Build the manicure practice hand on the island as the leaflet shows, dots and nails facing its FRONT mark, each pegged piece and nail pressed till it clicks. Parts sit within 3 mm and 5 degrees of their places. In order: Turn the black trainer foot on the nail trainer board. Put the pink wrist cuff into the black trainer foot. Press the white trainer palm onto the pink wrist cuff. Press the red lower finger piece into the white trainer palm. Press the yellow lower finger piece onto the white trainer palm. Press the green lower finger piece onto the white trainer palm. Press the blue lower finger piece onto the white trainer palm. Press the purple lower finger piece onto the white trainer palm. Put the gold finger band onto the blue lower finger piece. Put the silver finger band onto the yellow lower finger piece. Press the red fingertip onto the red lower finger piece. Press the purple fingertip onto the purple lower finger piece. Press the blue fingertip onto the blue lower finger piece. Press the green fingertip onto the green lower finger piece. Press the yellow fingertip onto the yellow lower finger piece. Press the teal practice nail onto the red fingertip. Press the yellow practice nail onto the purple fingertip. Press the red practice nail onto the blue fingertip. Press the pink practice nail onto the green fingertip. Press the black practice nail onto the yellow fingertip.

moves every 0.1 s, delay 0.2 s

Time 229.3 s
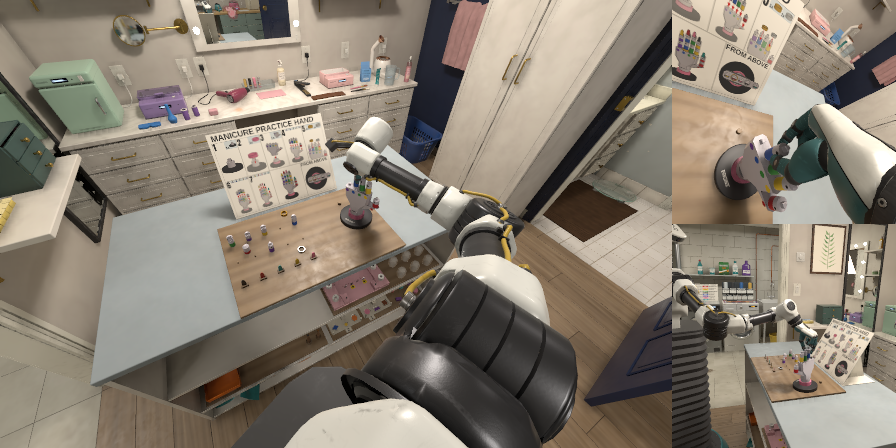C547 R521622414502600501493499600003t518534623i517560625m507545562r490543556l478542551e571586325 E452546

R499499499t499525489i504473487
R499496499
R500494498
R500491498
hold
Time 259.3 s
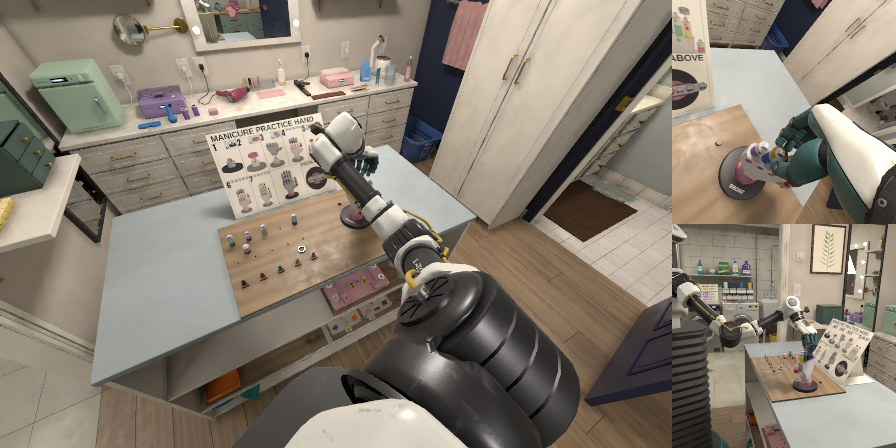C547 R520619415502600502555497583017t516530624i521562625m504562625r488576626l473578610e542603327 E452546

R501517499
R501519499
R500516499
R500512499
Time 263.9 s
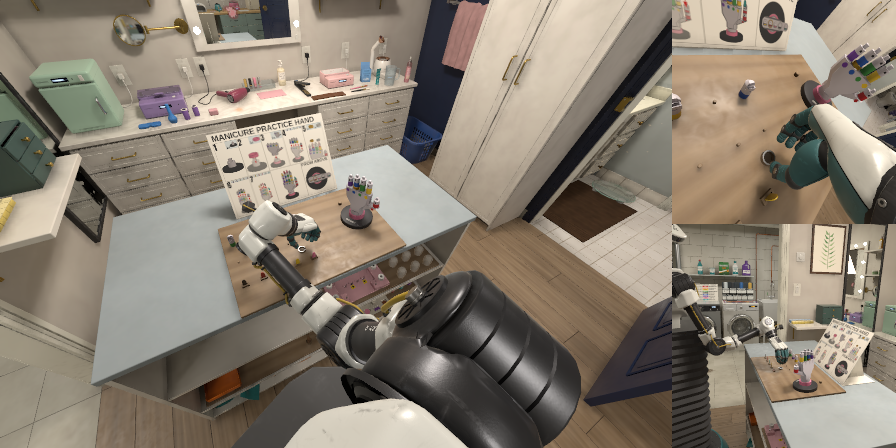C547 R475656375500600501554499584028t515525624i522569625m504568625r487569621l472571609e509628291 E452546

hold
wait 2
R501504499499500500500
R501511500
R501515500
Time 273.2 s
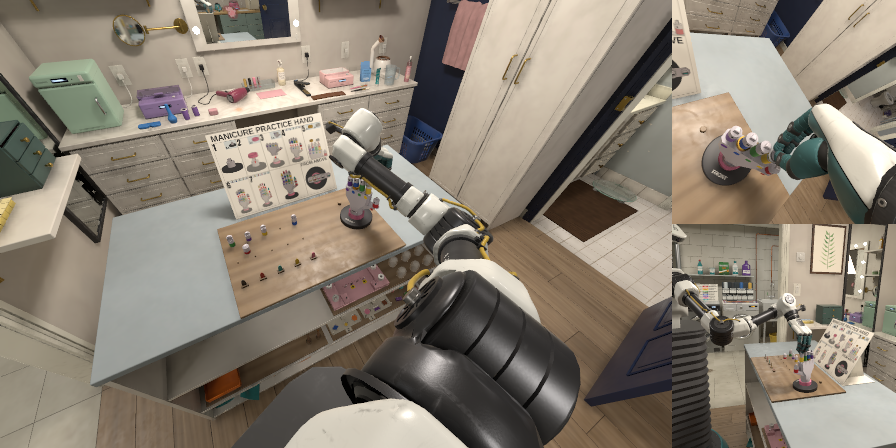C547 R529617408499600497556503583000t515541623i521553625m504558626r487551622l472553609e562593327 E452546

Rt500487501i500514500l500516500
Rt500490501m500506500l500511500
Rt500495500i500505500l500506500
Rt500497500
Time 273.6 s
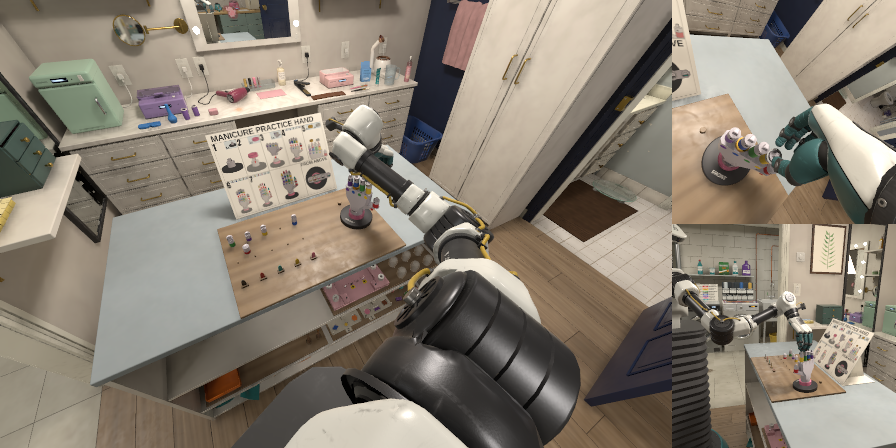C547 R529615408499600497556503583024t515528624i521566625m504569626r487568622l473568610e561593327 E452546

hold
hold
hold
R499499498503500493500
R497501498505500486500
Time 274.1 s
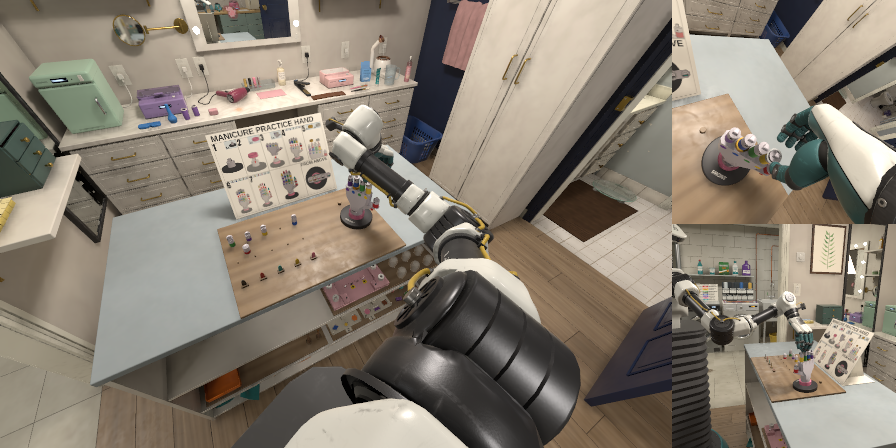C547 R529615408499600497556503583029t515525624i521569625m504569626r487570622l473571610e561593327 E452546

R495502497505500483500
R494502497505500483500
R496504497504500486500
R498507497503500491500
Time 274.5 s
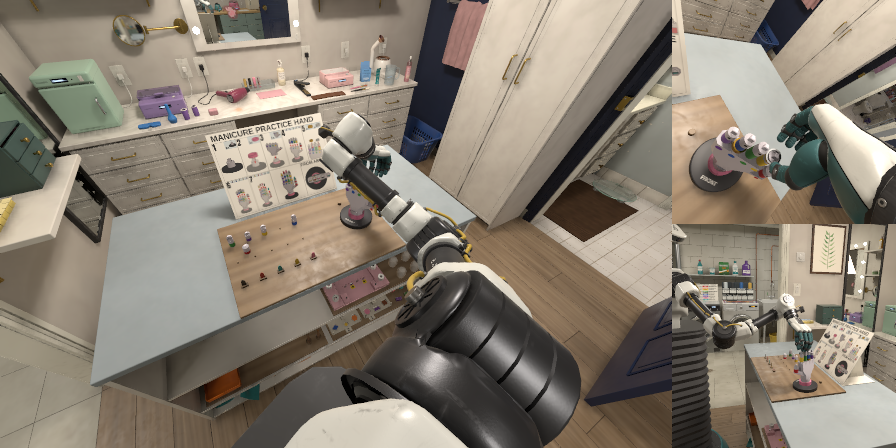C547 R529616408513599501555492583029t515525624i521569625m504569626r487570622l473571610e552601325 E452546

R500509498
R500509498
R500506498
hold
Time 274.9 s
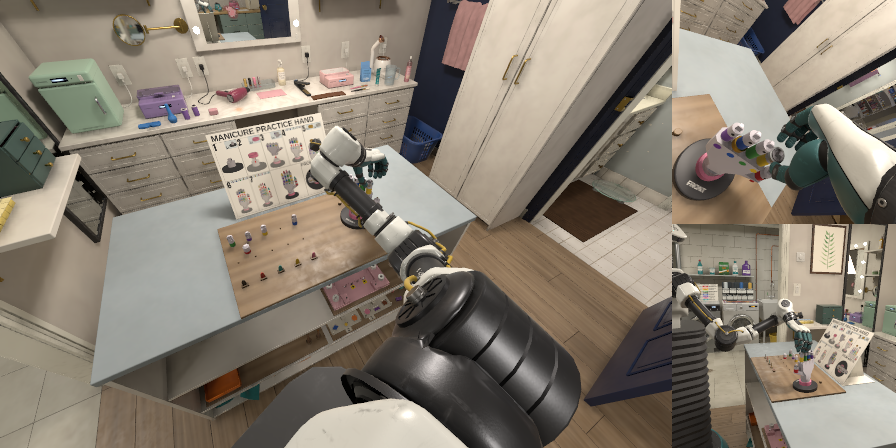C547 R528619408526596505554481582029t515525624i521569625m504569626r487570622l473571610e545607323 E452546

hold
hold
Rt500505500i500496500m500494499r500495500l500495500
hold
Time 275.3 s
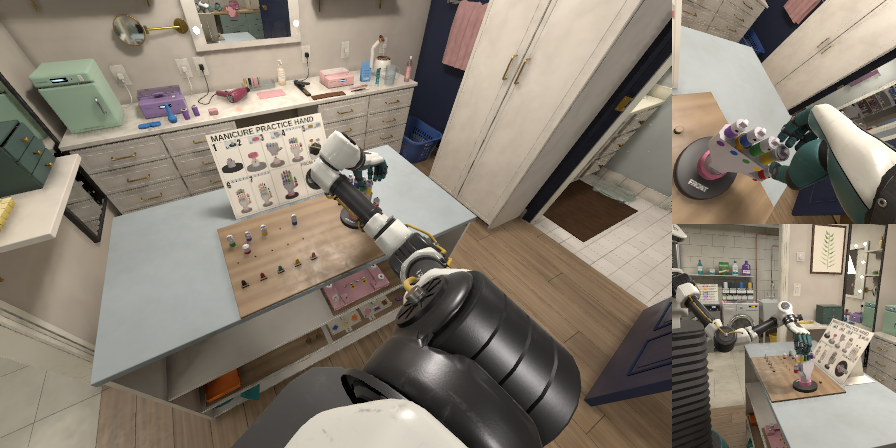C547 R528621408526596505554481582029t515525624i521569625m504569626r487570622l473571610e545608322 E452546

Rm500495500r500495500l500495500
Rt500504500i500496500m500496500r500495500l500495500
Rm500501500r500495500l500494500
Rt500499500i500496500m500501500r500495500l500494500
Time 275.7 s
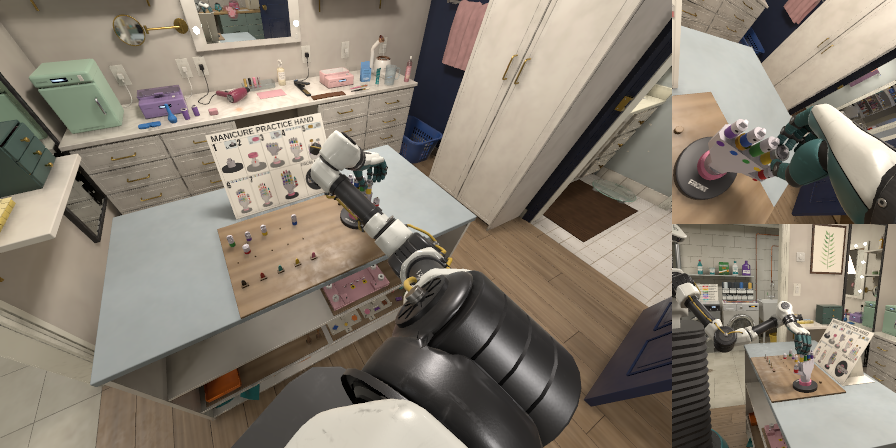C547 R528621408526596505554481582021t515529624i521565625m504564625r487565622l473566610e545608322 E452546

Rt500501500i499500500m500498500l500497500
R500498499t501506498i499498499m500496499
hold
Rt500505499m500498499
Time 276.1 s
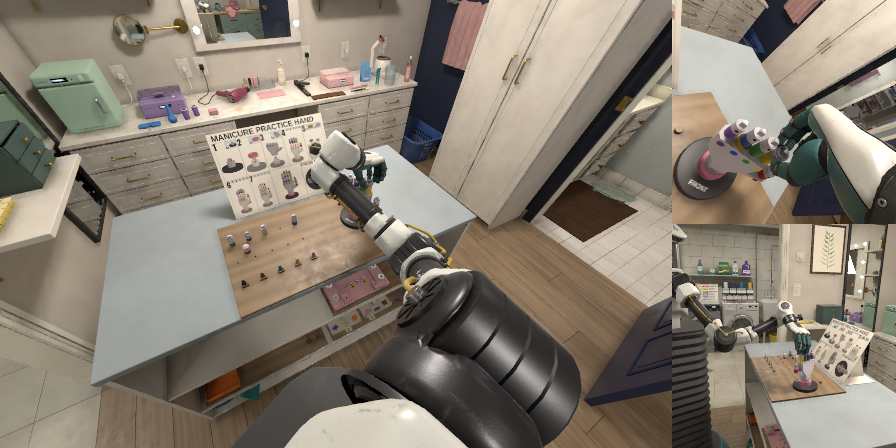C547 R528621408526596505554481582019t515530624i521564625m504563626r487559622l472560610e545608322 E452546

Rt500505499i500497499
Rt499506499i500496499m501497499
hold
Rt499507498r500499500
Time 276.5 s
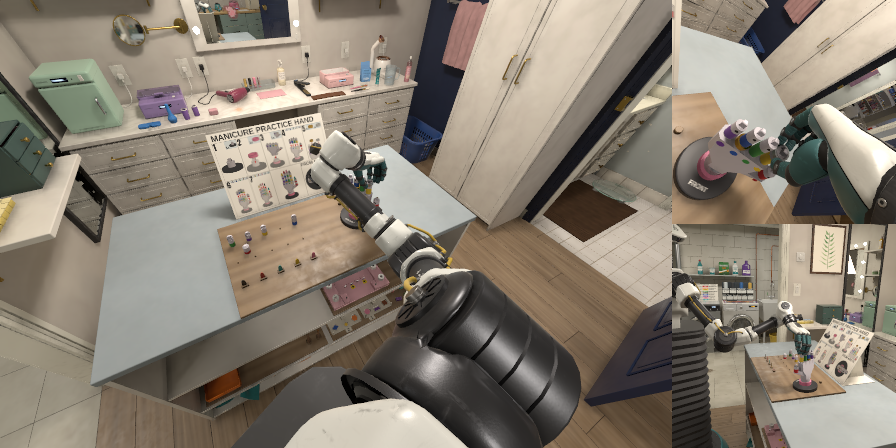C547 R528621408526596505554481582018t516530624i521564625m503563625r487559622l472560610e545608322 E452546

R501497499499500503500t500507498
R502496500498500510500
R504495500497500515500
R505495500497500518500
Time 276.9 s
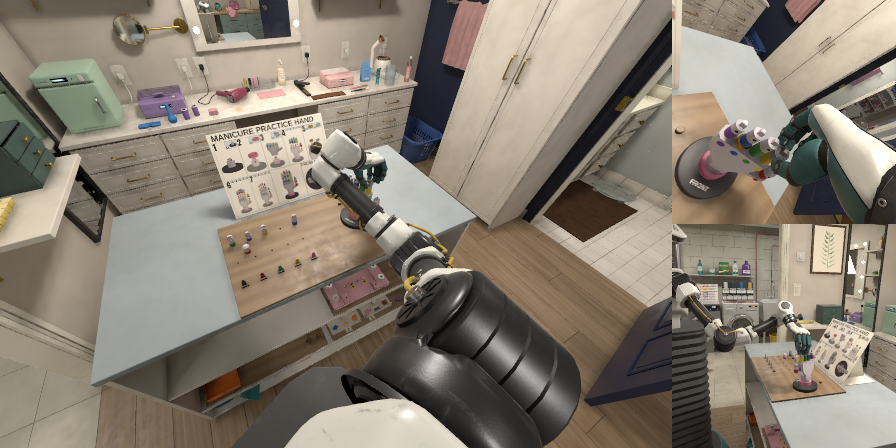C547 R529621408524597505554483582017t515531624i521563625m504563625r487558622l472560610e546607322 E452546

R505495500497500518500t501509498i500496499m500496499
R505494500497500517500t501510498
R503494499497500513500t501511497i500496499
R501495499498500508500t500511497
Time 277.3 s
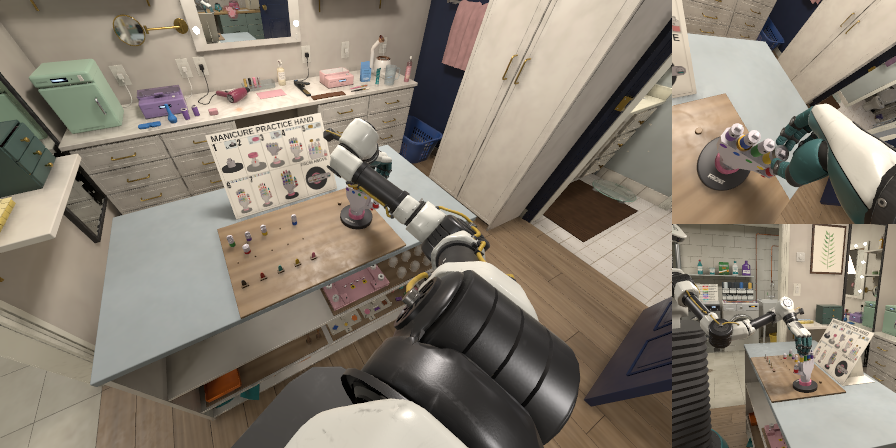C547 R529620408498600500556501583017t515530624i521563625m504562625r487558622l472560610e565592325 E452546

hold
Rt499508498
Rt500506498i500497499
hold
